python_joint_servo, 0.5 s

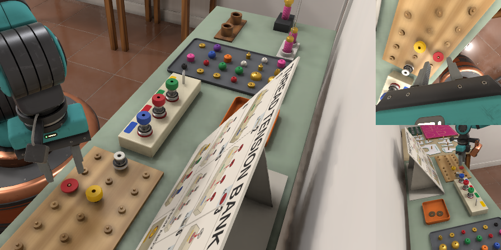R joints 9 3 107 0 70 -167, 659 -90 63, 0 0 -100, -38 -93 0, 41. Camera 1079 -226 536, -50 54 -68, 72 70 2
arm.servo_j([0.151, 0.044, 1.872, 0.004, 1.226, -2.906])
arm.gripper.move(0.041)

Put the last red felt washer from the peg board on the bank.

arm.servo_j([0.148, 0.048, 1.875, 0.000, 1.222, -2.898])
